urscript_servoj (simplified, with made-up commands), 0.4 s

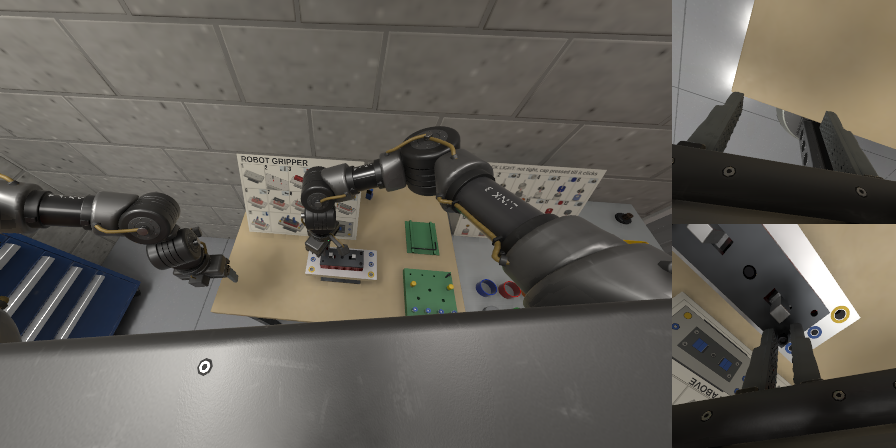R joints 73 -4 -110 84 -70 -15 124, 426 15 113, 1 0 -100, -81 59 0, 14. L joints 82 49 -123 127 -60 -27 -17, 336 317 151, 0 0 -100, 0 -100 0, 76. Torso joints 915. Base. Camera 118 -4 795, 51 -3 -86, -6 -100 0
right: servoj([1.2817, -0.0749, -1.9216, 1.4580, -1.2134, -0.2556, 2.1718])
right: rq_move(222)
left: servoj([1.4271, 0.8521, -2.1449, 2.2218, -1.0469, -0.4712, -0.3021])
left: rq_move(79)
set_torso([0.915])
set_base([0.000, 0.000, 0.0000])

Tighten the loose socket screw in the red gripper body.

right: servoj([1.3900, -0.1223, -2.0952, 1.4909, -1.0562, -0.1434, 1.3365])
left: servoj([1.4319, 0.8536, -2.1445, 2.2263, -1.0505, -0.4684, -0.2985])
set_torso([0.913])
set_base([0.000, 0.000, -0.0003])
